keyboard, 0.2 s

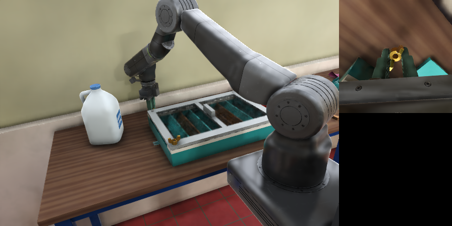R -131 492 1027, 0 100 0, 39 0 92, 18. Base. Camera 533, -4 45 89, 100 9 0

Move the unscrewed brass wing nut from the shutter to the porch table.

> f19 e7 x18
